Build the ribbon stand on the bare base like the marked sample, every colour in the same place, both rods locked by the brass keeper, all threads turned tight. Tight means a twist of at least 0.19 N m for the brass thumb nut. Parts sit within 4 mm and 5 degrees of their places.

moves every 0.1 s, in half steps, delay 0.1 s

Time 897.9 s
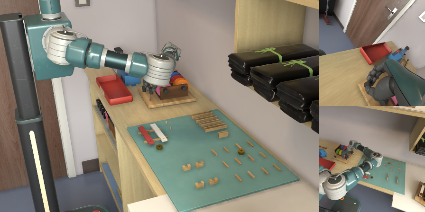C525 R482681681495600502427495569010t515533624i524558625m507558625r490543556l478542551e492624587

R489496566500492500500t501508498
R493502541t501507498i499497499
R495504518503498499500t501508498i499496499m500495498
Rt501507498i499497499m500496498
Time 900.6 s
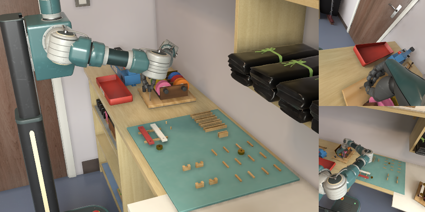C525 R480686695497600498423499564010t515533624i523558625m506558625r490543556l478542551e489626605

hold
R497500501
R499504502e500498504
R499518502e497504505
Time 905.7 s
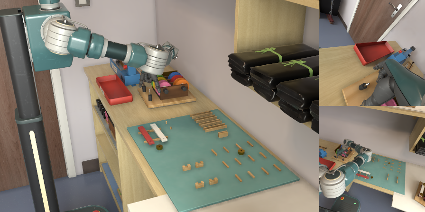C525 R480688695497600498423499564071t515488623i516605624m506544575r490540566l479539559e487622606

Re493488505
R497498501
hold
R500498500502500501500
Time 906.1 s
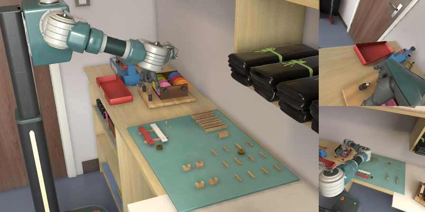C525 R480689696497600498423499564071t515488623i516605624m506544575r490540566l479539559e486620607

hold
hold
hold
R496500491499506497500t500503501i499497501
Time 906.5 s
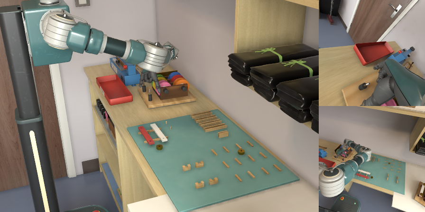C525 R480688695496600499423498564071t515488623i516605624m506544575r490540566l479539559e486620607

R497502480501514498500t500508501i499492501
R495502466501524498500t500511501i500488501
R495504457501530498500t500512500i500488500
R496504451501534498500t500511500i500488500e508490426
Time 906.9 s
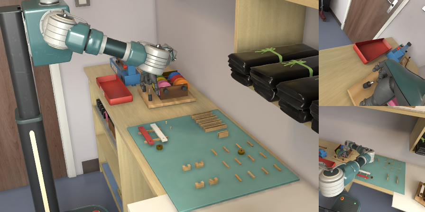C525 R480689690498600499432499573056t515498624i515594625m506544575r490540566l479539559e487620600

R494504450502536501500t500512500i500487500e505488424
R494504450502536501500t500514500i500487500
R494506450501536498500t500513500i500488500
R496506451501536498500t500510500i500490500
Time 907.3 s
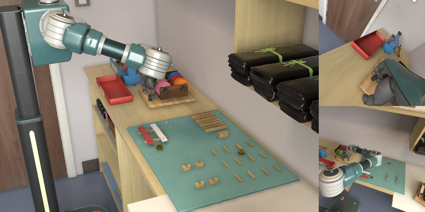C525 R480690679498600501454498589032t515513624i515578625m506544575r490540566l479539559e489618583

R494506450501536498500t500509500i500495500
R493504452501536498500t500498500
R493504452500536500500t501503499i501493499m500500498r500500499l500500499
R494506450500536500500t500503500i500498500m500500499r500499500l500500501
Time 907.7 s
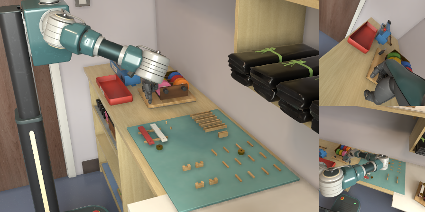C525 R479691669500600502476498597021t515521624i515572625m506544575r490540566l479539559e487616569

R496504451503536499500t500504500i500497500r499500500l500499500
R495504453503536499500t500500501i500502500m500500501r500500501l500500501
R495504453501536498500t500501500i500501500
R496504451501536498500
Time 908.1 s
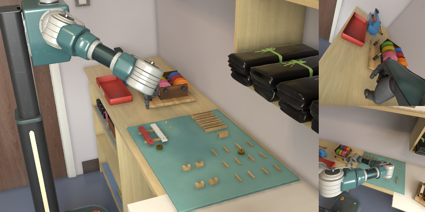C525 R478692657501600504506496600018t515523625i516569625m506543574r490540566l479539560e481619555

R496506451501536498500t500501500
R496506451501536498500
R498504452501536498500e459508452
R496504451501536498500
